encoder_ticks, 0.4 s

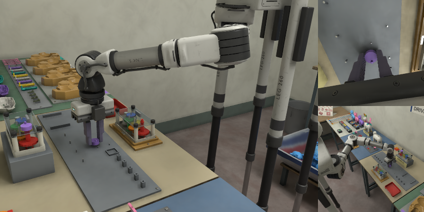R joints -50 97 101 98 85 78 38, 766 19 24, 1 0 -100, -100 -8 -1, 24. Torso joints 611. Base. Camera 1036 792 457, -50 -78 -38, -85 53 3
1480,3146,3200,3161,3017,2931,2484,24,611,0,0,2048

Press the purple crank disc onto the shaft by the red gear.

1447,3209,3155,3208,2955,2963,2232,0,611,0,0,2048
